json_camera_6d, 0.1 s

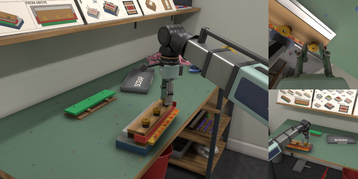R 116 33 966, -3 93 36, -20 -36 91, 37. Base. Camera 469, 3 -93 -36
{"arm": {"position": [0.116, 0.033, 0.966], "rotation": [-0.980, 0.039, -0.195, -0.196, -0.358, 0.913], "gripper": 0.037}, "base": [0.000, 0.000, 0.000]}

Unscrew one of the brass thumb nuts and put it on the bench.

{"arm": {"position": [0.116, 0.033, 0.966], "rotation": [-0.889, 0.135, -0.437, -0.456, -0.333, 0.825], "gripper": 0.021}, "base": [0.000, 0.000, 0.000]}
